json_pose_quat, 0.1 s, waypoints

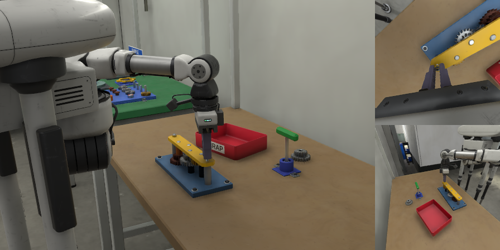R 583 12 925, 0 0 -100, 56 83 0, 12. Base. Camera -105 -815 1340, 58 76 -30, 79 -62 -5
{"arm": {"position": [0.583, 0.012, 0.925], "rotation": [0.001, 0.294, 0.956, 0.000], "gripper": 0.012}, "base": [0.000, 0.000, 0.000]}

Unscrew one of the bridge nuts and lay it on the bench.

{"arm": {"position": [0.584, 0.005, 0.935], "rotation": [0.002, 0.297, 0.955, 0.001], "gripper": 0.007}}
